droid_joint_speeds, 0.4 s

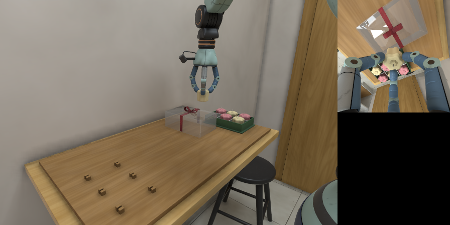R joints 22 22 96 6 52 29, 457 -188 939, 1 1 -100, 58 -81 0, 39, tips 0 -28 146, 24 14 147, -23 13 146. Torso joints 225. Base. Camera -7 412 1086, 71 -64 -30, -67 -74 0

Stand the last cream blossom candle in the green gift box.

[0.27, 0.23, -0.11, 0.05, -0.09, 0.04, 0.83, 0.000, 0.000, 0.000, 0.000, -0.003, 0.000, 0.000, 0.000, 0.000, 0.000, 0.000, 0.000, 0.000]
